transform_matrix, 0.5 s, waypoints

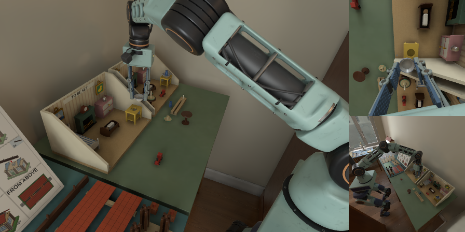R 654 -50 126, 0 0 -100, 81 59 0, 37. Base. Camera 103 436 557, 50 -65 -58, -74 -66 10
matrix: -0.589 0.808 -0.003 0.654 0.808 0.589 -0.002 -0.050 0.000 -0.004 -1.000 0.126; gripper: 0.037
base: 0.000 0.000 0.000

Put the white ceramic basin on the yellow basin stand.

matrix: -0.589 0.808 -0.001 0.659 0.808 0.589 0.001 -0.028 0.002 0.000 -1.000 0.099; gripper: 0.036
